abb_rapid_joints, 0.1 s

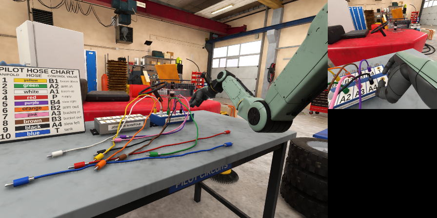R joints 39 31 85 26 -71 23, 721 -333 949, 45 43 -78, 69 -72 1, 11, tips 22 35 128, 23 78 131, 7 53 90, -13 49 80. Torso joints 610. Camera 133 435 1100, 71 -68 -18, -69 -73 4
MoveAbsJ [38.7,31.2,85.5,25.9,-71.4,22.6], vmax, fine, tool0;
g_MoveTo 11.3;
Set_thumb [22.2,34.7,128.5];
Set_index [23.3,77.6,130.7];
Set_middle [7.5,52.6,89.6];
Set_ring [-13.5,48.7,79.7];
Set_torso [609.7];

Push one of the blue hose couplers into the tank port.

MoveAbsJ [39.3,31.4,85.8,26.3,-72.4,22.3], vmax, fine, tool0;
g_MoveTo 11.8;
Set_thumb [22.1,34.7,128.5];
Set_index [23.1,78.2,130.4];
Set_middle [7.4,52.7,89.8];
Set_ring [-13.5,48.7,79.1];
